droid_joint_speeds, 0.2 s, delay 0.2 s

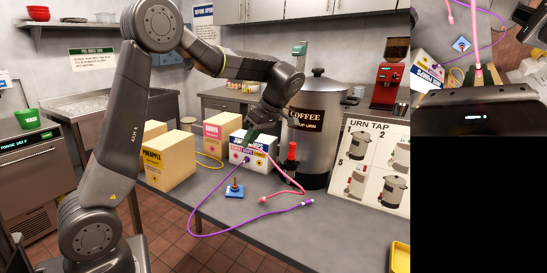R joints -13 33 67 22 95 -101, 522 132 1094, -33 30 -90, -89 -42 18, 17. Torso joints 461. Camera 182 -461 1396, 29 88 -38, 94 -33 -4

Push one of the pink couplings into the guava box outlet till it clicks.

[-0.15, -0.04, -0.50, 0.33, 0.23, 1.33, 1.00, 0.000]
